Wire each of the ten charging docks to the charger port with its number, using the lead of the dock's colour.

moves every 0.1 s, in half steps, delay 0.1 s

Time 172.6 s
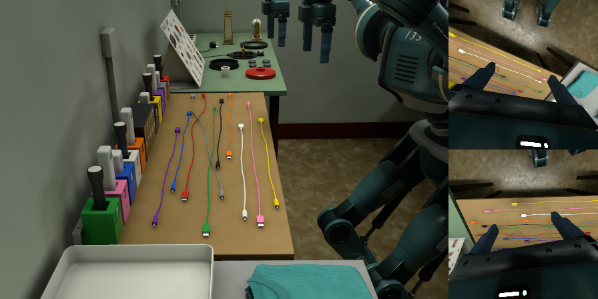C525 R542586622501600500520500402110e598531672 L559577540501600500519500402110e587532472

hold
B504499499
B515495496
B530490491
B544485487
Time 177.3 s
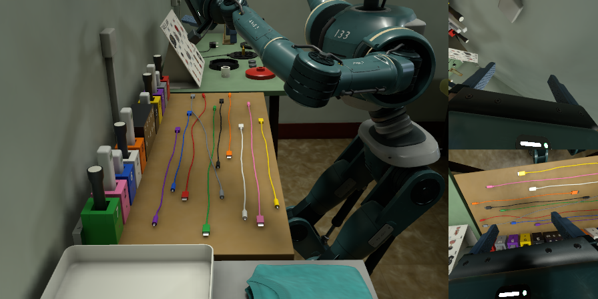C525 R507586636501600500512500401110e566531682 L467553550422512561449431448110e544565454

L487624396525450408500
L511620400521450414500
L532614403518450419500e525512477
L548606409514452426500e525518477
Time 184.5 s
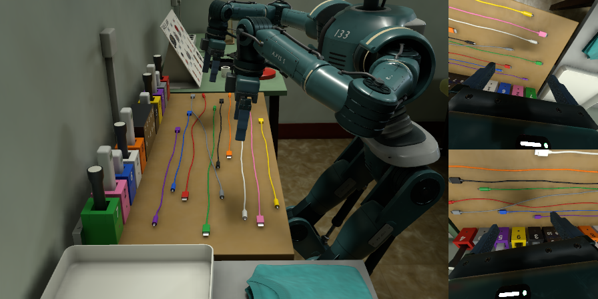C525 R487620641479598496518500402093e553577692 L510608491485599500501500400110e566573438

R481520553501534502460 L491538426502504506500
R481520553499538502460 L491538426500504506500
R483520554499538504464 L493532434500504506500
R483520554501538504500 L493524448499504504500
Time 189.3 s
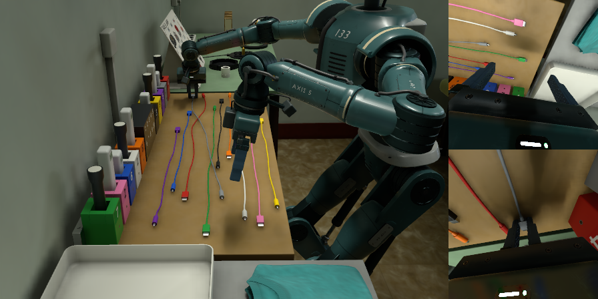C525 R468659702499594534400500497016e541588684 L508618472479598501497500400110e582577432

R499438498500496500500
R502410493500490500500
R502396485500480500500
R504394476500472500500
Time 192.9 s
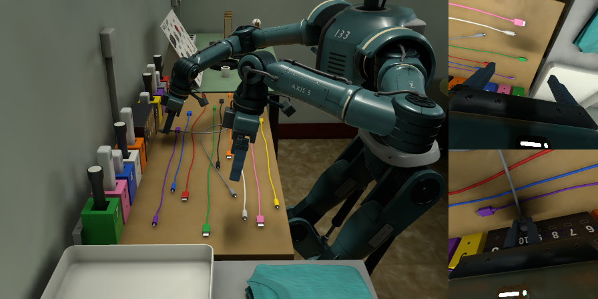C525 R454652599465594501499500400016e519592658 L508618472479598501497500400110e582577432

R494502510
R490504515
R487504514
R487502506
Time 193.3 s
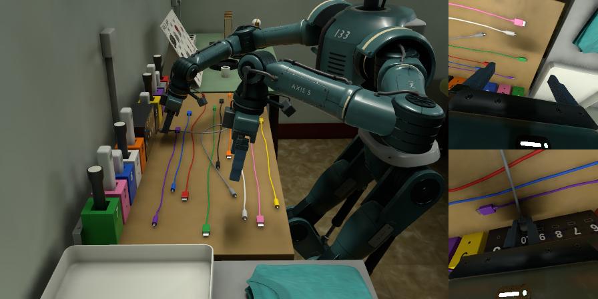C525 R452653602466594501499500400016e519592658 L508618472479598501497500400110e582577432

R487500499
R485500500
R484500500
R484498500
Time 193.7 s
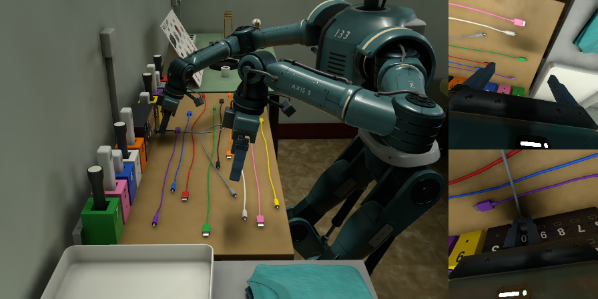C525 R450653601466594501499501400016e518592657 L508617472479598501497500400110e582577432

R484500500
R488500501499500502500
R488500501
hold
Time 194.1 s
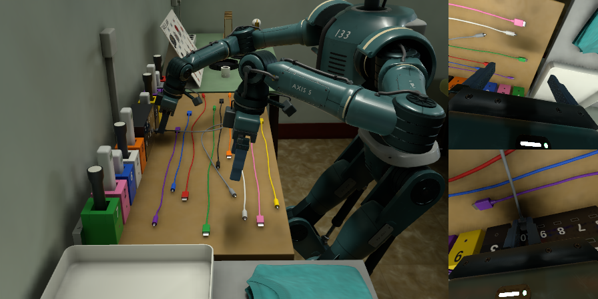C525 R449653601467594500499500400016e518592656 L508617472479598501497500400110e582577432

hold
R480500501
R473500501
R475500500
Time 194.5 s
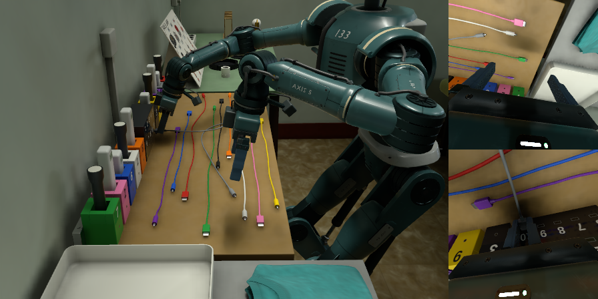C525 R448653601468595500500500400016e517592655 L508617472479598501497500400110e582577432

hold
hold
hold
R488500501
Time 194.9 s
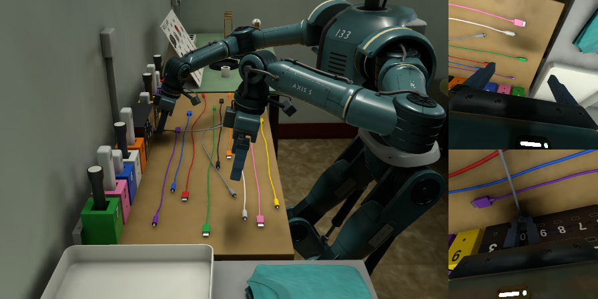C525 R448653601468595501500500400016e517592655 L508617472479598501497500400110e582577432

R496500501
R500500500
R502500499
hold
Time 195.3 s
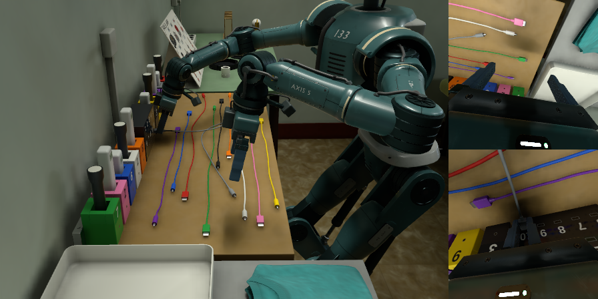C525 R448653601466594500500500400016e518592656 L508618472479598501497500400110e582577432

R502498499
hold
hold
R502498501500500500510
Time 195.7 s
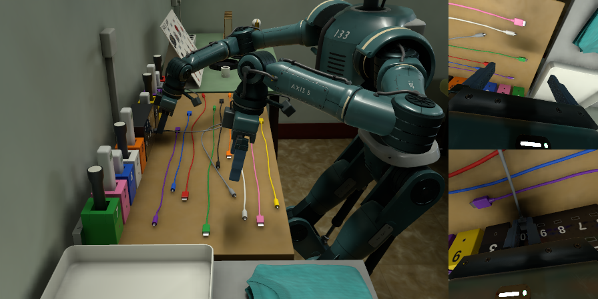C525 R448653601466594500500500400016e518592656 L508618472479598501497500400110e582577432

hold
hold
R500500500
R506488498
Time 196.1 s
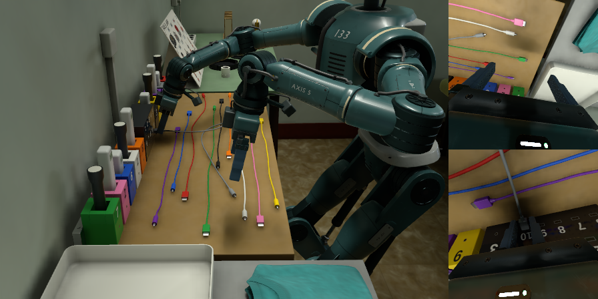C525 R449653602466594500500500400026e518592656 L508618472479598501497500400110e582577432

R515464494e501478510
R522444488500498500500
R530440480500496500500
R534446470500488500500
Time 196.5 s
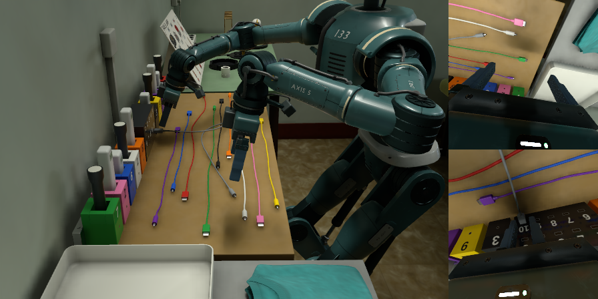C525 R454642598465594499502500400026e518588658 L508618472479598501497500400110e582577432

R535454460500476500500
R537464451501466498500
R538474447502462499500
R539482442500460500500
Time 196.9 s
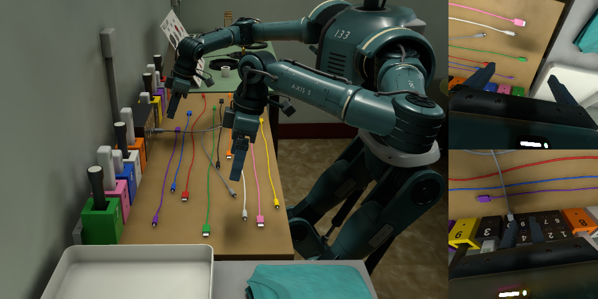C525 R461635590466594493523501403026e518585658 L508618472479598501497500400110e582577432

R538488438500460500500
R537492436500462500500e488492478
R537498436500462500500
R536500439499462498500
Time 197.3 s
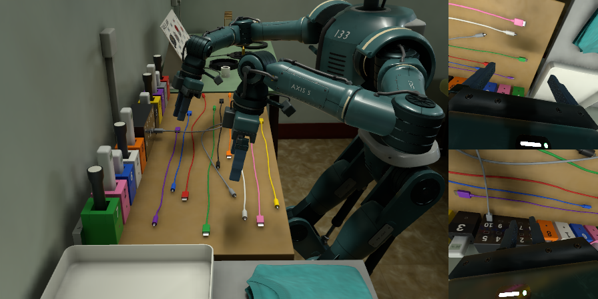C525 R469633577470594484549501413026e516584654 L508618472479598501497500400110e582577432

R537502436499460498500
R535502437500462500500
R537504436500462500500
R537506436500462500500
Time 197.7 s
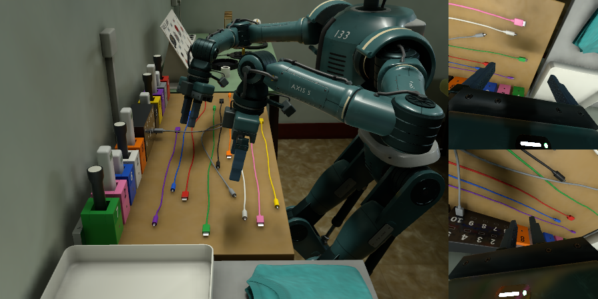C525 R476633563476594476572500430026e513585648 L508618472479598501497500400110e582577432

R535506437500460500500
R535506437500460500500
R535508437500462500500e489500459
R536510439500462500500
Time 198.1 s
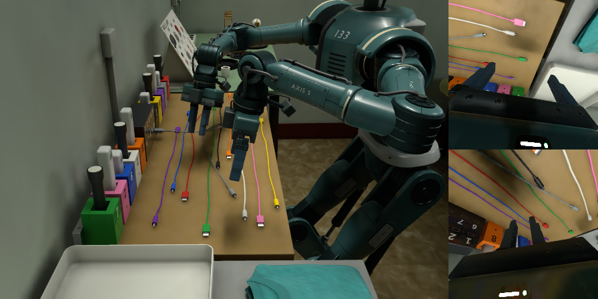C525 R484635550484594470589500454026e511586639 L508618472479598501497500400110e582577432

R536508439500462500500
R536510439500462500500
R536510439500462500500
R536512439500462500500
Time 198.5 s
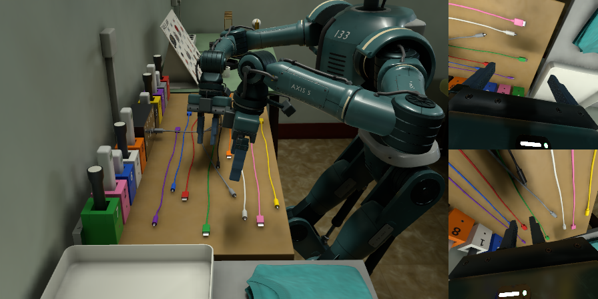C525 R491637537493594467598500480026e509588629 L508618472479598501497500400110e582577432

R536512439500462500500
R536514441500462500500
R536516441500462500500
R537520443500462500500
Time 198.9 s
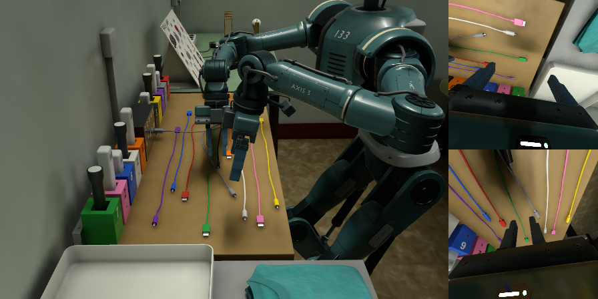C525 R500640522504594466599500512026e509590617 L508618472479598501497500400110e582577432

R535522443500462500500e507504442
R532522448500466500500
R528520455500474500500
R519518470500484500500
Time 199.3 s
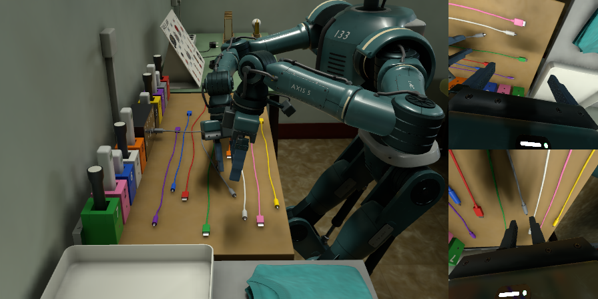C525 R506644513511594468595500532026e511592605 L508618472479598501497500400110e582577432

R509508485498492501500
hold
hold
hold
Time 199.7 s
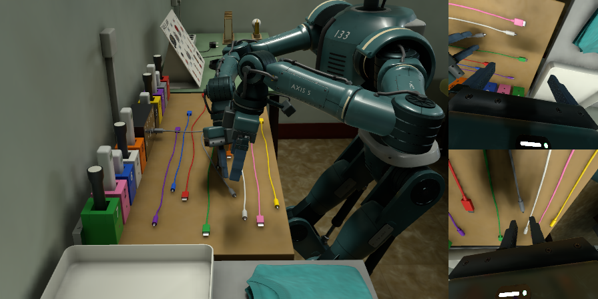C525 R507645511512594468593500536026e512592603 L508618472479598501497500400110e582577432

R499520502500502500494
R497542505500504500500
R498554507
R499554504500504500500
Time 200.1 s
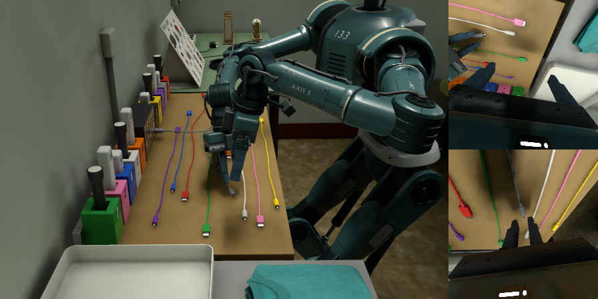C525 R507652512512594468594500534020e513596604 L508618472479598501497500400110e582577432

R499546502
R501532502
R498516501
hold
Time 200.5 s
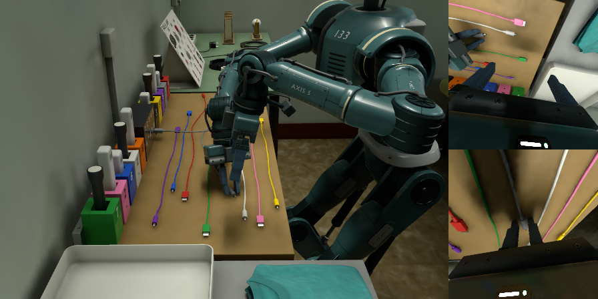C525 R507659512511594467594500533020e514600604 L508617472479598501497500400110e582577432

hold
hold
R501508502502500501480
hold
R498508501
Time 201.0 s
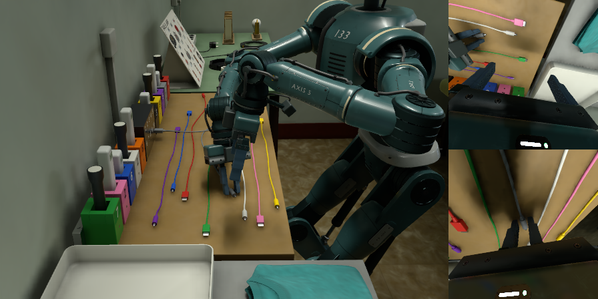C525 R508659513512594468594500533012e514600604 L508617472479598501497500400110e582577432

hold
R496504499
R496480501
R497450503498502501500
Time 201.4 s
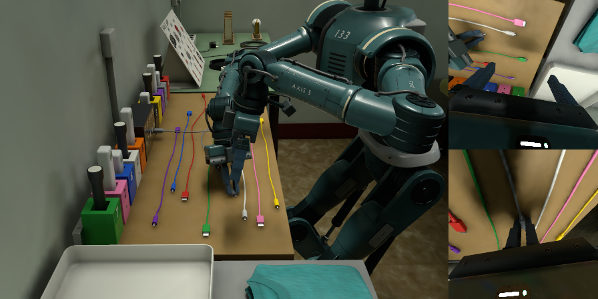C525 R507658513511594468594500533011e513599604 L508618472479598501497500400110e582577432

R496416509498508501500e484456519
R497398519500514500500e481442524
R495392535500522500500e481442538
R492396550499528498500e483446554
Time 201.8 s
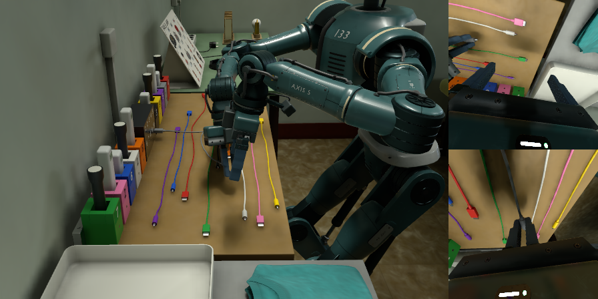C525 R506638517507594467597501523011e510589610 L508618472479598501497500400110e582577432

R489408567499532498500
R486420580502532499500
R483438593502532499500
R481452600499532498500
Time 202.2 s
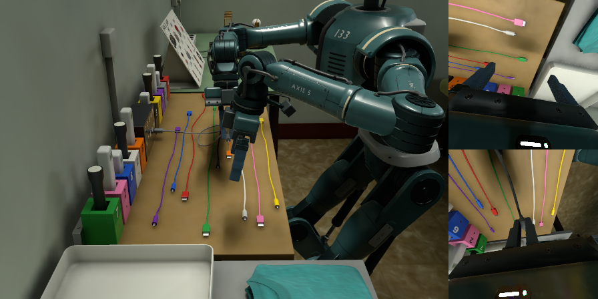C525 R503621533499594466600501500011e508580626 L508618472479598501497500400110e582577432

R477464608499532498500
R478474611500530500500
R476480612502530499500e527486602
R476486614502532499500
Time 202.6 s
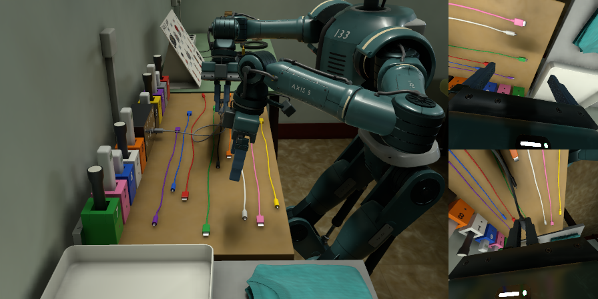C525 R498614556492594466597500477011e512578647 L508618472479598501497500400110e582577432

R476488614499532498500
R476490614500532500500
R474496614502532499500
R474498614502530499500e561496581
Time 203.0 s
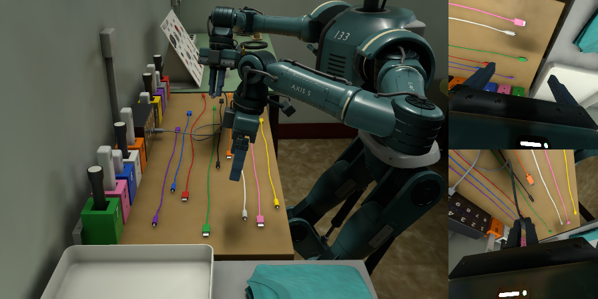C525 R494612577485594469591500457011e523577667 L508617472479598501497500400110e581578432

R474498614500532500500e566496576
R474500614500532500500e568496571
R474504614500532500500
R472504615500532500500
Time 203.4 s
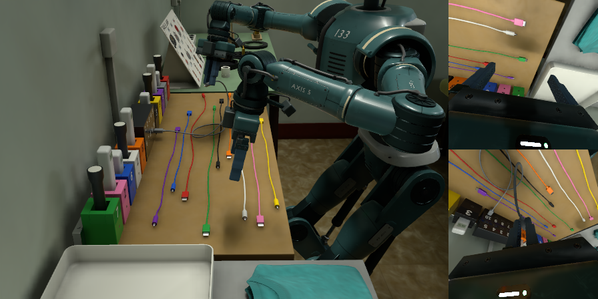C525 R488612604478594473577500436011e537577682 L508618472479598501497500400110e582577432

R470506615500532500500
R470510613502532499500
R469514611502532499500
R468518612500530500500
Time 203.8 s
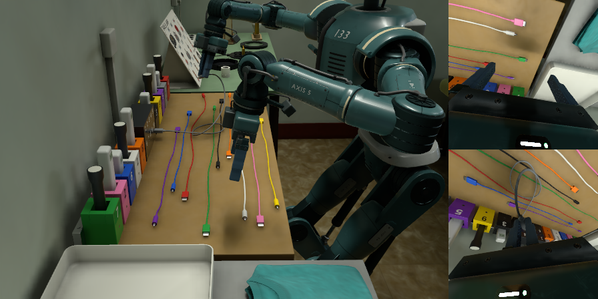C525 R481614628473594480559500420011e550577690 L508618472479598501497500400110e582577432

R465524611500530500500
R463528609500532500500
R459536604500534500500
R458546598500532500500
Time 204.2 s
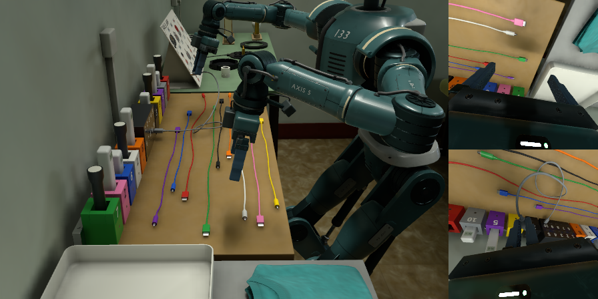C525 R475619649469594485542499409011e557578694 L508618472479598501497500400110e582577432

R454558591502532499500
R452566583502532501500e486506495
R449574573501532502500
R449576565501532502500
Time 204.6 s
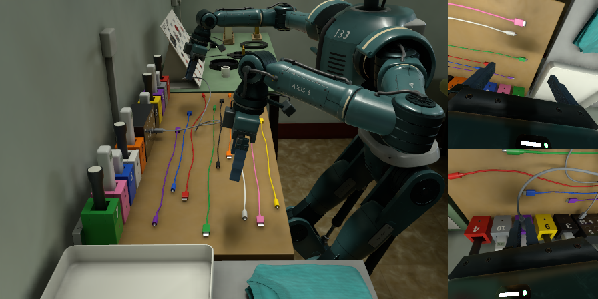C525 R464634669466594494517500401011e555580693 L508618472479598501497500400110e582577432

R453580550500528500500
R457576534500524500500
R467564517501514502500
R479546506
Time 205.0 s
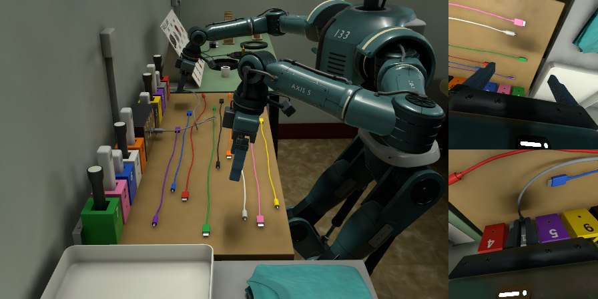C525 R455650678466594500500500400011e547585688 L508618472479598501497500400110e582577432

R489524499
R495506497500500500500
hold
hold
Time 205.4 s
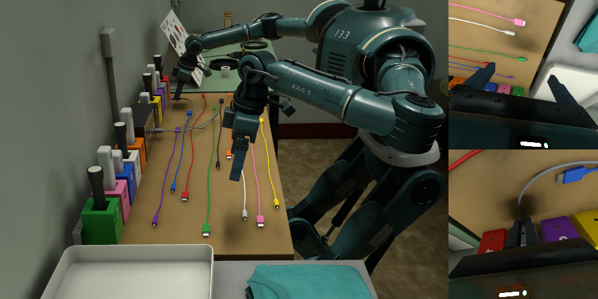C525 R454653678466594500500500400011e546586687 L508618472479598501497500400110e582577432

hold
hold
hold
hold
hold
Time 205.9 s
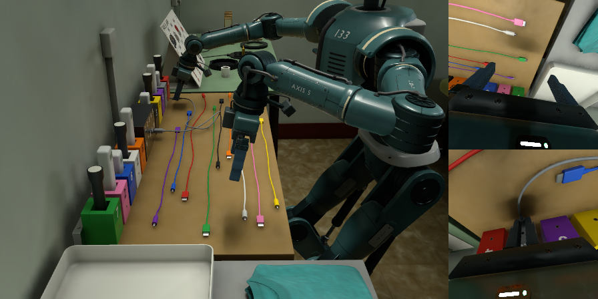C525 R454653678466594500500500400011e546586687 L508618472479598501497500400110e582577432

R496502507
R490504517
R487504514
R487502506
R485500500
